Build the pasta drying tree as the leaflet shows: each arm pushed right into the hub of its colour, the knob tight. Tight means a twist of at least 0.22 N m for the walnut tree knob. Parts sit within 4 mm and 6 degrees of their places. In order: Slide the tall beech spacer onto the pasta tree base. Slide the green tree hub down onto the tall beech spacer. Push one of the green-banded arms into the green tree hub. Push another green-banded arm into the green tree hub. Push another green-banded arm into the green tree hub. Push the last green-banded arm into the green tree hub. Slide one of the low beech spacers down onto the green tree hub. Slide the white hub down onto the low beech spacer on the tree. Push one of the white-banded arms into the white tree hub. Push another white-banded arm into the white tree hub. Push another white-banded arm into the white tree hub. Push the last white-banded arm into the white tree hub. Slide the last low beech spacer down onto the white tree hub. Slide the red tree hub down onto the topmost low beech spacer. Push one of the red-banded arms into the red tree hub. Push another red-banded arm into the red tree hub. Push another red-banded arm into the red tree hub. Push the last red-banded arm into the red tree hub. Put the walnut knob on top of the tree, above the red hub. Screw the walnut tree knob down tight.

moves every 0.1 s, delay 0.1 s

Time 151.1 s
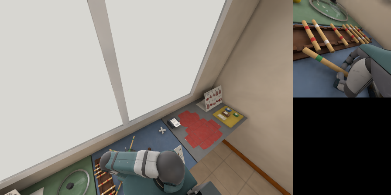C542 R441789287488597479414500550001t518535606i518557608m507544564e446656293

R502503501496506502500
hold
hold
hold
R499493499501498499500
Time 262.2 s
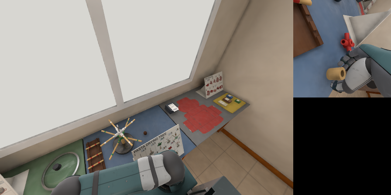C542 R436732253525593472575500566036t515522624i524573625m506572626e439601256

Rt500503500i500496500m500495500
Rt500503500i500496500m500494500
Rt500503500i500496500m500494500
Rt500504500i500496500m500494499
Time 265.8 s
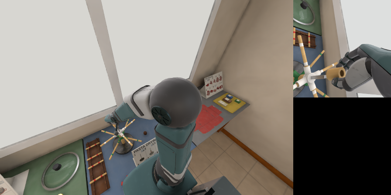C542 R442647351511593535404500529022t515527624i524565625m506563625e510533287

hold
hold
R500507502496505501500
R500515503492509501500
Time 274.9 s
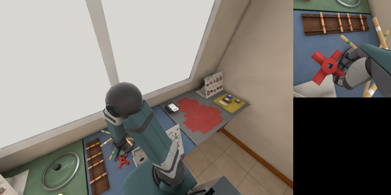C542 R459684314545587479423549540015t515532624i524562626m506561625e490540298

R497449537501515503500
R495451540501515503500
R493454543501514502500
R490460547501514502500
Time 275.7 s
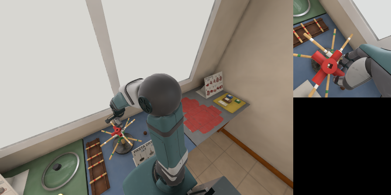C542 R451651348528589465442545568015t515532624i524562626m506561625e502537298

R492499527499504499500
R496501513t500513496i499492497
R499500504500501500500
hold
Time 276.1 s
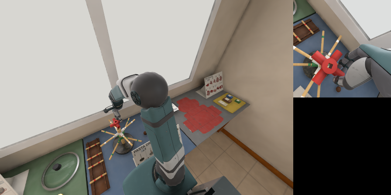C542 R448650357527589463446546571015t515532624i524562625m506561625e499539303

hold
R500506501
R500511501500501500500
R500513501
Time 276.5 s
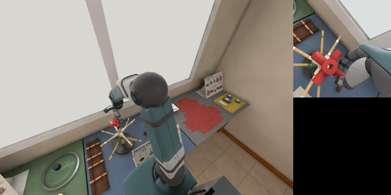C542 R448652358527589463447546571015t515532624i524562625m506561625e498540305

R500511500
R500510499
R500509499
R500505500
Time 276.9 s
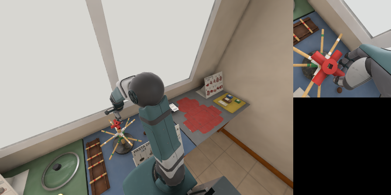C542 R448656358527589462447546571015t515532624i524562625m506561625e496541306

R500502500501500501500
R500500500
R500499500500500500500
hold
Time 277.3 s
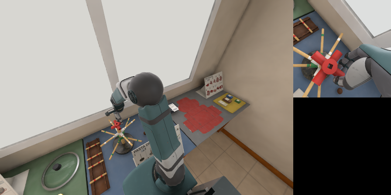C542 R448657358526589463447545572015t515532624i524562625m506561625e496541306

hold
Rt501510497i499494498m500494497
Rt500503499i500498499m500498499
Rt500499500i500501500m500501500
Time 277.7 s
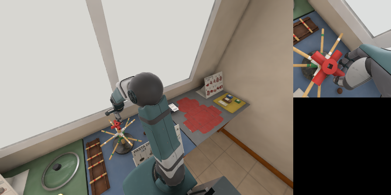C542 R448657358526589463447546571015t515531624i524562625m506561625e496541306

Rt500498500i500503500m500503500
Ri500502500m500502500
hold
R500501500500499500500
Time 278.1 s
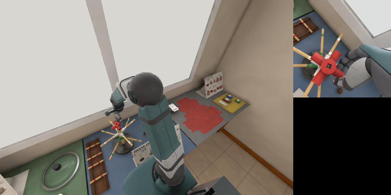C542 R448657358526589463447546572020t515529624i524564625m506564625e496541306

R499505500500491498500m500502500
R497509500500483497500i500501500
R494508501500478496500
R493503503500476495500
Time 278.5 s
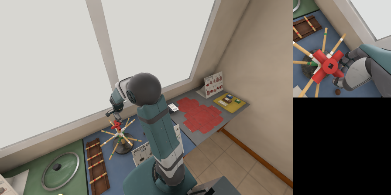C542 R448659358535588467438548562021t515529624i524565625m506565625e493543309

R493500503499475495500
R492500502499475496500
R492501501499475496500
R492500500499475496500
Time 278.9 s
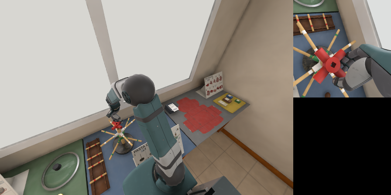C542 R445660360549585482423552537022t515529624i524565625m506566625e489545311

R492500500499475496500
R492500500498475496500
R493501499498475496500
R493501498498475497500
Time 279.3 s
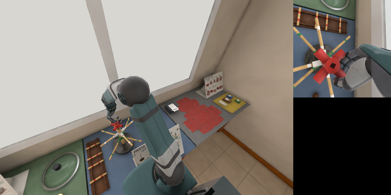C542 R443660360557582497418557510022t515529624i524565625m506566625e486547312

R494500497498477498500
R494500497499480498500
R497500498499488499500
R499500500t500499501
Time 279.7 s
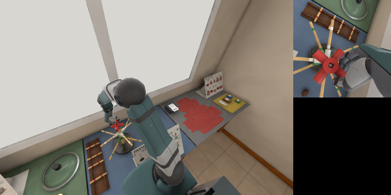C542 R440660360558580516423560480022t515529624i524566625m506566625e483549312

hold
R500500500500500500500
hold
R500500500
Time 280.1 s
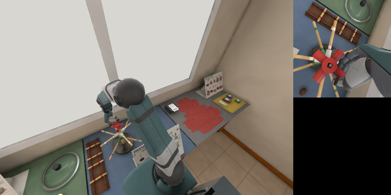C542 R440660360558580517423560479023t515528625i524566625m506566625e483549312

R501504501
R501508501500501500500
R501512500
R501514500
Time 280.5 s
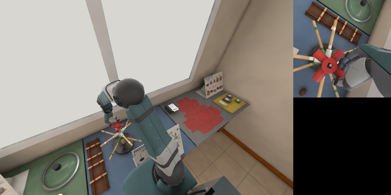C542 R440662360558580516423560479023t515528625i524566625m506566625e482550313

R501514500
R500512500
R500507500
hold
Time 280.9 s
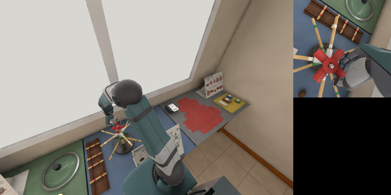C542 R440667360558580516423560479023t515528625i524566625m506566625e481552315

hold
hold
R498500509500501500500t500497500i500503500m500503500
R494499518500503500500t501502499i500501500m500499500
R488499523500505500500t501507498i500498499m500497499
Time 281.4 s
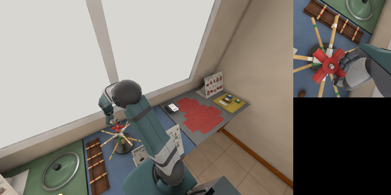C542 R439668363558580515423560480025t515527625i524567625m506567625e480553317

R482500520501507501500t500503500i500496500m500497500
R471505509503510504500t500504500i500499500m500499500
R460511497504515506500t501508498i499497499m500497499
R453520486504518507500t500501500i500499500m500499500
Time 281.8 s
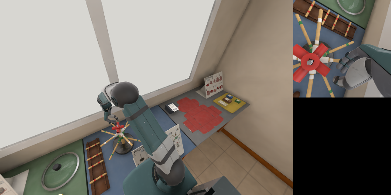C542 R430669368557581510419558491017t515532624i524564625m506564625e474559319

R451527479504521509500t500496501m500500501
R453532475503522510500m500501501
R456533473502522511500
R457535472501521511500
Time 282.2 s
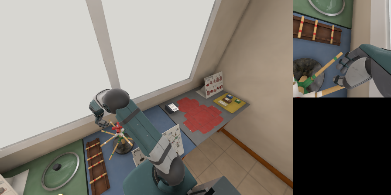C542 R410680360549587498414548519018t515531624i524563625m506563625e465566317

R458536471500521512500
R458537471499522512500
R458537472498522513500
R458538473496522513500
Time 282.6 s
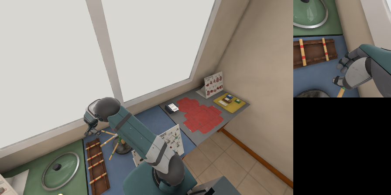C542 R392695349532593484418536544018t515530624i524563625m506563625e455576314

R458538475495522513500
R457538476494522514500
R457537476493522514500
R459535476493521514500
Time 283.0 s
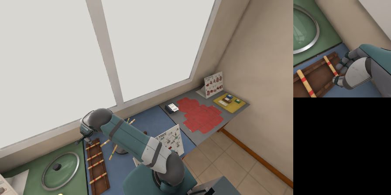C542 R374711339508595471430526566018t515530625i524563625m506563625e446591311

R463532477492519513500
R473525482494514510500
R482517487496509507500
R491509494498505504500
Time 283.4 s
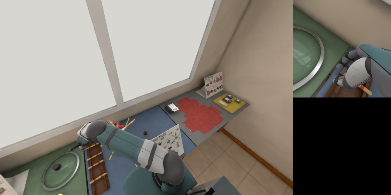C542 R361722331488592463442524578018t515530625i524563625m506563625e442602308

R497503497499502502500
hold
hold
R500509500
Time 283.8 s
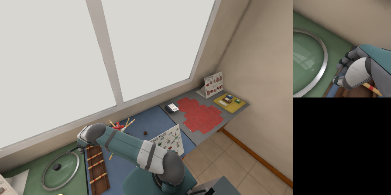C542 R358724329483591462445523580018t515530625i524563625m506563625e441605307

R500518501
R503520502
R506514504500501500500
R511507506500502500500
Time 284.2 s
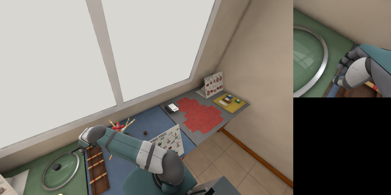C542 R359730330483591462445523580018t515530625i524563625m506563625e441611308

R514502508500502501500
R515500509500502501500
R514500508500502500500
R509500505
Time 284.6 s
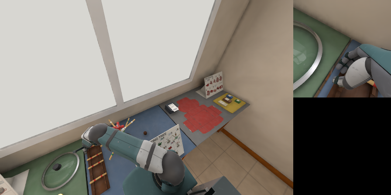C542 R364731333481591463447523582018t515530625i524563625m506563625e442608310

R503499501
R500492497
R499485492499499499500
R502486480498498496500
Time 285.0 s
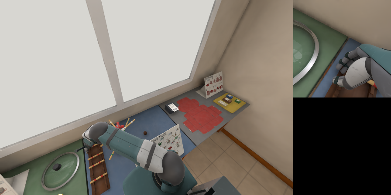C542 R366730333482591463448523582018t515530625i524563625m506564625e442606310

R506492467496497494500
R508496457496496492500
R508496454496496492500
R507499460496496493500
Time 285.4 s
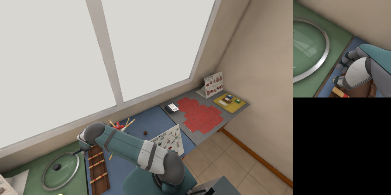C542 R368726321490590458446530579018t515530625i524563625m506564625e441600305

R506504469497497494500
R505511483
R505515495
R510511504500501499500
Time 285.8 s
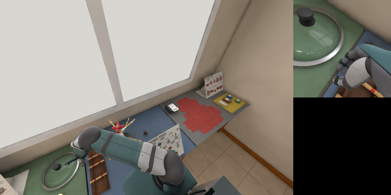C542 R371728308499589455446538575018t515530625i524563625m506564625e439600299

R515504508500502500500
R517500509500503500500
R515499509500503500500
R509500506
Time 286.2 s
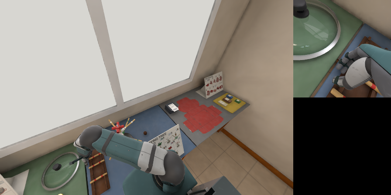C542 R376730310498589454448538577018t515530625i524563625m506564625e440599301

R504499502
R500492498
R500486493500500501500
R505487482500500502500
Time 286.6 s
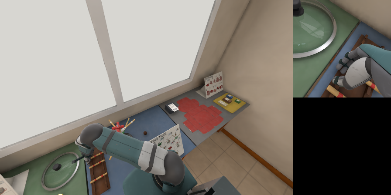C542 R378728311497589454449538577018t515530625i524563625m506563625e441595301

R511494471499500504500
R515498462499500505500
R516499457498499506500
R517498455498499506500
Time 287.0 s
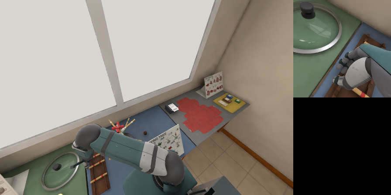C542 R381726301492588453447536577018t515530625i524563625m506563625e441591296

R518498454497499506500
R518499454497499505500
R517500455497498505500
R514502463497498504500
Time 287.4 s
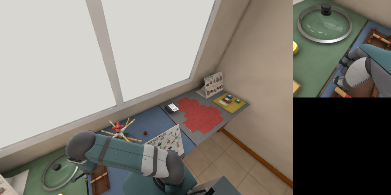C542 R389725281485585450442534574018t515530625i524563625m506563625e441587284

R510506472497499503500
R507512485
R506515495499500501500
R510511503500501501500
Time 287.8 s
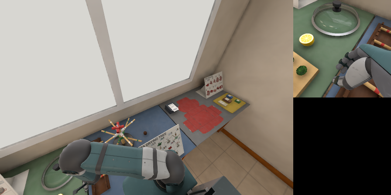C542 R392727272483583447440534573018t515530625i524563625m506563625e440589280

R514504507500502500500
R516500509500502500500
R514499508500502500500
R509500505
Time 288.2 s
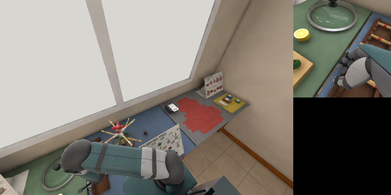C542 R397730274481583447441534574018t515530625i524563625m506563625e439591281

hold
hold
Rm500501500
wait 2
R499491502500500499500
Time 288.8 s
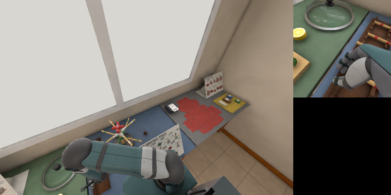C542 R400730275481583448442533574018t515530625i524563625m506563625e439591282

R496483507501500498500
R492480520502500495500
R489483534503501492500
R485484548503501489500
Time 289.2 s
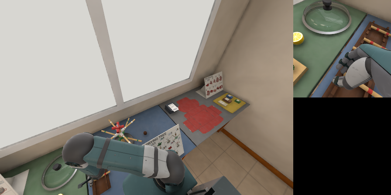C542 R398724281485585449444535575019t515530625i524563625m506564625e441585284

R484485557503500487500
R485486563502499486500
R486489565501499486500
R486492565500499487500
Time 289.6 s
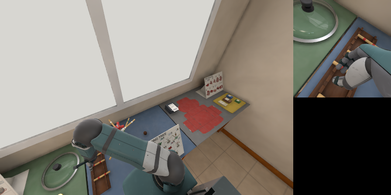C542 R391718307503588452452543577019t515530625i524563625m506564625e446582300

R487495566499499488500
R488498566498499488500
R489502565497498489500
R490507562496497489500
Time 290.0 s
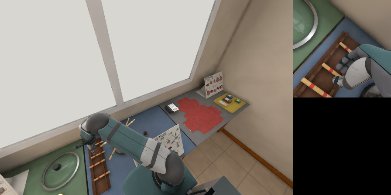C542 R387717333519584450459553574019t515530625i524563625m506564625e447593313

R492512558496497490500
R495516549496498492500
R497517539496498494500
R498514525497498496500
